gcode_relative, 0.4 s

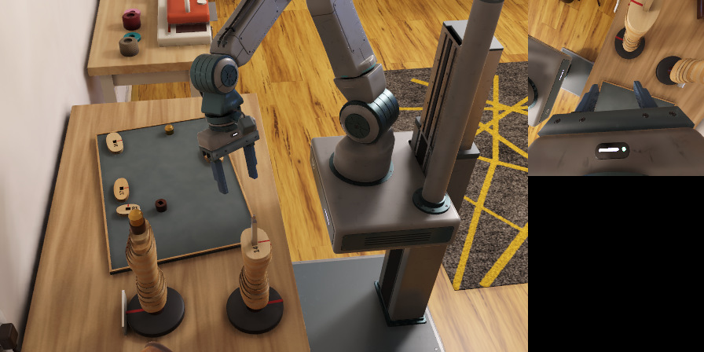R 393 231 239, -15 26 -95, 85 53 1, 64. Base. Camera 438 1070 1014, -9 -73 -67, -99 11 1

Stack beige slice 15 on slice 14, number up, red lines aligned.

G91 G1 X12.6 Y-89.4 Z-29.3 A-8.3 B-6.0 C39.8 S63.8
